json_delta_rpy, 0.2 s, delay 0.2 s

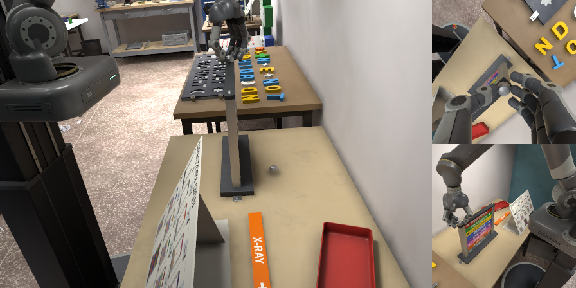R 437 398 341, 0 0 -100, 67 74 0, 25, tips 0 -25 176, 30 21 177, 0 24 178, -30 22 177. Base. Camera 610 -715 623, -19 86 -48, 98 17 -9

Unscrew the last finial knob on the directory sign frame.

{"arm": {"position": {"x": -0.3, "y": -0.3, "z": -0.7}, "rotation": {"roll": -0.1, "pitch": 0.0, "yaw": 22.8}, "grip": 0.05, "thumb": {"thumb_x": 0.0, "thumb_y": 0.0, "thumb_z": -0.2}, "index": {"index_x": 0.0, "index_y": 0.1, "index_z": 0.2}, "middle": {"middle_x": 0.0, "middle_y": -1.2, "middle_z": -0.1}}}
